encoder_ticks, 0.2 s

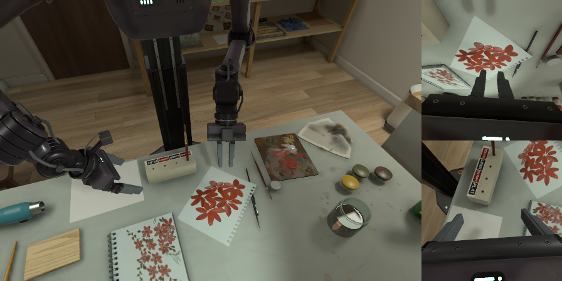R joints 52 57 -74 94 -69 13 8, 397 -189 114, -21 52 -83, 93 37 0, 110. L joints -21 15 -26 119 10 -59 7, 417 95 94, 54 -15 -83, 25 97 -1, 21. Torso joints 795. Base. Camera 808 -69 658, -64 19 -74, 28 96 1
2640,2702,1204,3113,1267,2199,2139,110,1811,2220,1749,3396,2164,1371,2123,21,795,0,0,2048

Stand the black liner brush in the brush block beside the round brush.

2639,2702,1204,3113,1267,2199,2139,110,1916,2122,1836,3296,2056,1258,2128,21,795,0,0,2048
